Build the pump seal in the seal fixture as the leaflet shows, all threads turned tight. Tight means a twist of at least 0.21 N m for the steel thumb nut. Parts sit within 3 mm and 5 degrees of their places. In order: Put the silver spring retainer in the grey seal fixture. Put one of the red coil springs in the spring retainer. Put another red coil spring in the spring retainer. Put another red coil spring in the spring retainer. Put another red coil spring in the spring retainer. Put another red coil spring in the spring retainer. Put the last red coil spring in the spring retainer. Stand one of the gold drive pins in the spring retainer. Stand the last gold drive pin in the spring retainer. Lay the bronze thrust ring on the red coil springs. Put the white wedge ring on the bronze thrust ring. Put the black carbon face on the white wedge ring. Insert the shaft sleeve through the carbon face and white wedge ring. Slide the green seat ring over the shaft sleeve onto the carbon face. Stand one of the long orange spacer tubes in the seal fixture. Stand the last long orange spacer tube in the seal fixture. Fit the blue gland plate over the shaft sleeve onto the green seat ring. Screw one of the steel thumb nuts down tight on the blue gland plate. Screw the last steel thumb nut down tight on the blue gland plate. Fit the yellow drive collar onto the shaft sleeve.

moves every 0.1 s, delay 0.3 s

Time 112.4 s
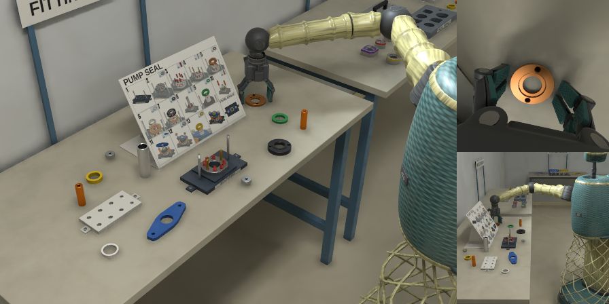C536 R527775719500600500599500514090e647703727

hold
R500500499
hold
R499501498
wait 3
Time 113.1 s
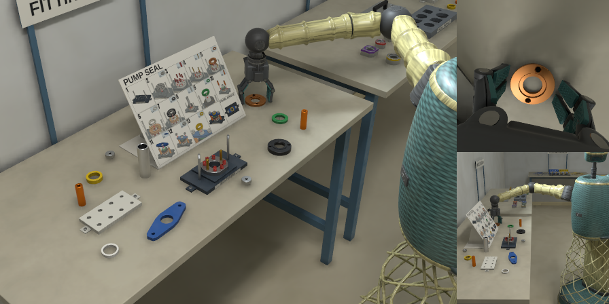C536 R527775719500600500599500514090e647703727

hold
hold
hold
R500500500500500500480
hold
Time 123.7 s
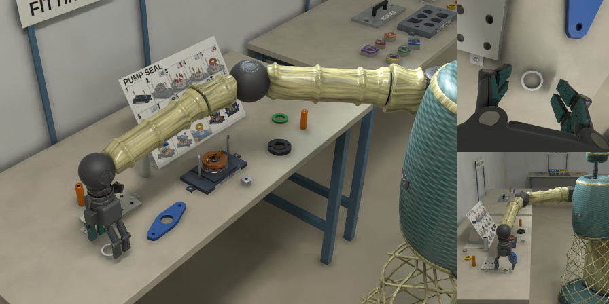C536 R426768526500600500577500436084e517692602

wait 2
R501504500500500500474
R500507500
R500509500
R500509500
R500507500
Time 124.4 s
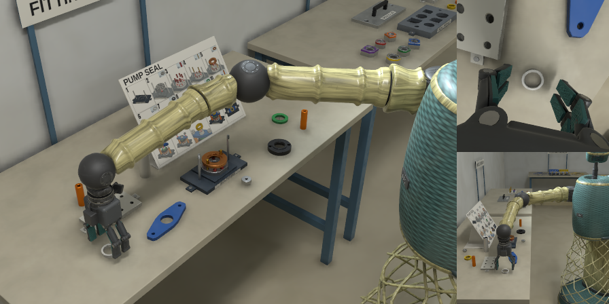C536 R427770526500600500577500436081e517693602

R500503500
R500501500
hold
hold
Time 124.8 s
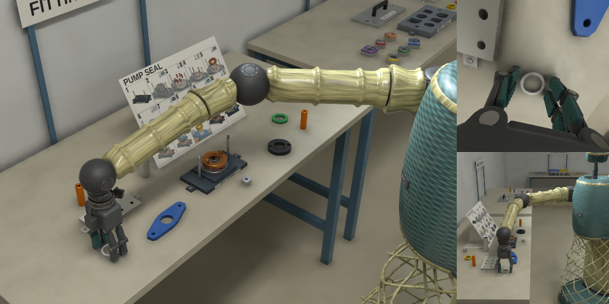C536 R426773526500600500577500436058e517695602

hold
R500499500500500500480
hold
hold
hold
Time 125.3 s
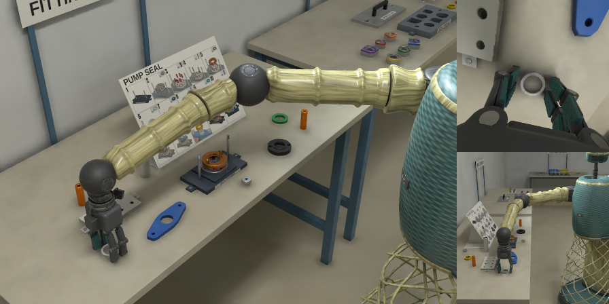C536 R426773526500600500577500436055e517695602

R501500500
R501500500500500500492
hold
hold
R502495503
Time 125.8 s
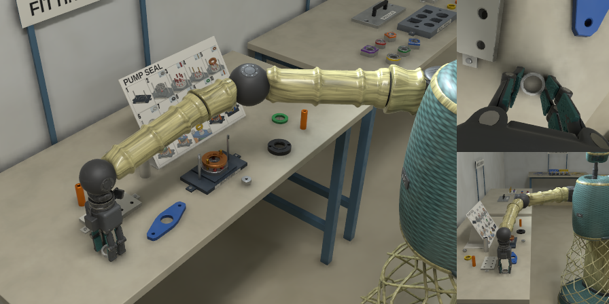C536 R426773526500600500577500436044e517695602

R506490507
R514484517
R522481527
R527480535
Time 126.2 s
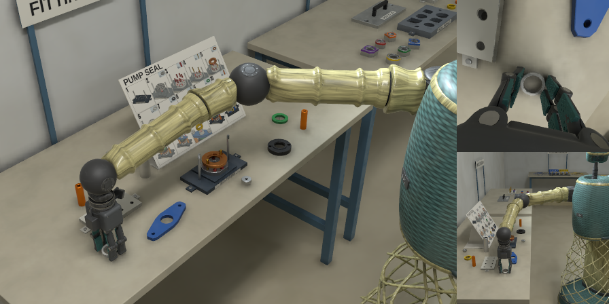C536 R427772527500600500577500436044e517693605

R530479538
R531479540
R532480540
R532480540e520488551
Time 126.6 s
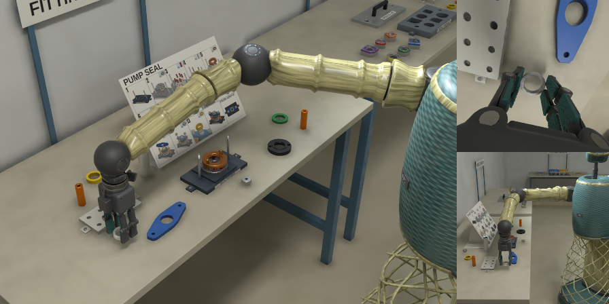C536 R437764539499600500577501436044e521684627

R532480540
R532480540500500499500
R532481539
R532481539
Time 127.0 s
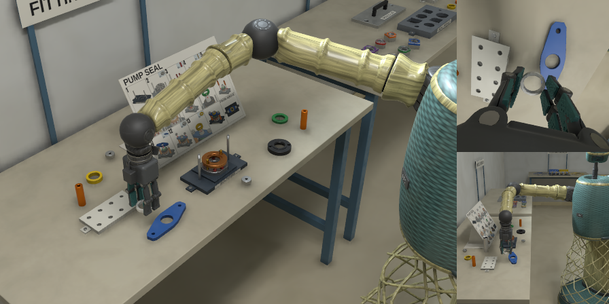C536 R451755557499600500577501436044e530678650

R532482541
R532483542
R533486541
R533489541e535501541
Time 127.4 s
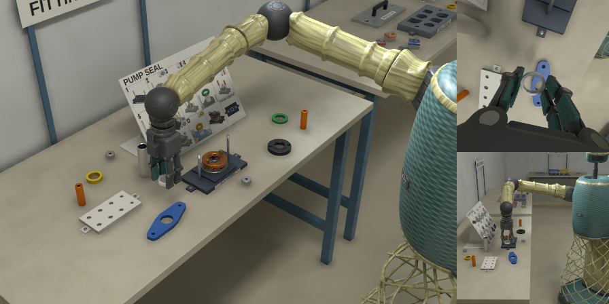C536 R464747574499600500577501436044e542672669

R533492541
R533499542
R531507539
R525517531
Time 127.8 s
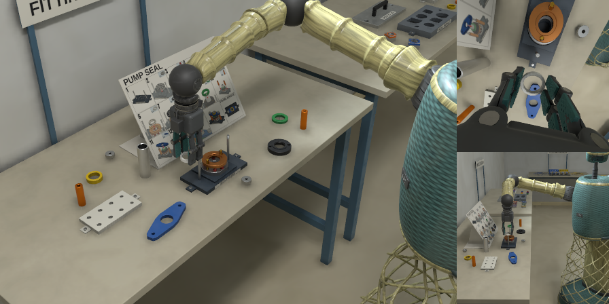C536 R477742590499600500577501436044e553672683

R519526523
R511529513
R505526506500500500500
R503519502e501511503
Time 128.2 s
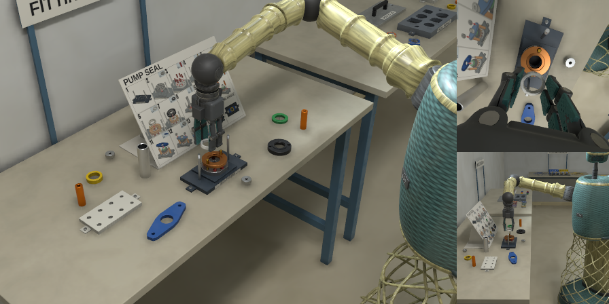C536 R491746608499600500577500436044e570676700

R501511500
R500505500
hold
hold
